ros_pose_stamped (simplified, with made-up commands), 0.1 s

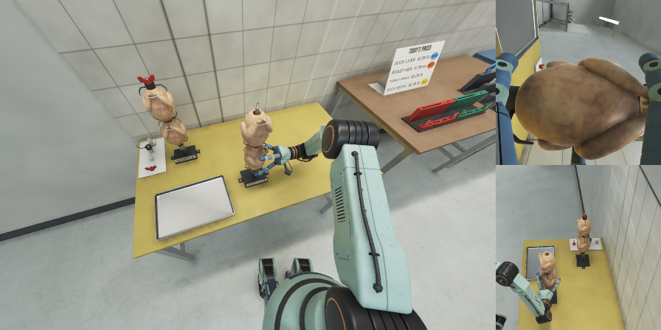R 468 172 178, -24 97 8, 39 2 92, 142, tips 0 -82 147, 71 41 147, -71 41 146. Base. Head 0 56. Camera 46 210 754, 56 0 -83, 0 -100 0
pose: {position: {x: 0.4680, y: 0.1718, z: 0.1778}, orientation: {x: -0.049, y: -0.677, z: -0.697, w: 0.231}}
gripper: {position: 0.1421}
thumb: {thumb_x: 0.0000, thumb_y: -0.0819, thumb_z: 0.1469}
index: {index_x: 0.0712, index_y: 0.0411, index_z: 0.1469}
middle: {middle_x: -0.0709, middle_y: 0.0409, middle_z: 0.1465}
base: {forward: 0.0000, left: 0.0000, turn_left: 0.000}
head: {pan: 0.000, tilt: 0.977}

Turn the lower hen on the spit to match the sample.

pose: {position: {x: 0.4680, y: 0.1716, z: 0.1777}, orientation: {x: -0.049, y: -0.677, z: -0.697, w: 0.231}}
gripper: {position: 0.1318}
thumb: {thumb_x: 0.0000, thumb_y: -0.0746, thumb_z: 0.1471}
index: {index_x: 0.0637, index_y: 0.0365, index_z: 0.1472}
middle: {middle_x: -0.0624, middle_y: 0.0363, middle_z: 0.1468}
base: {forward: -0.0001, left: 0.0001, turn_left: 0.000}
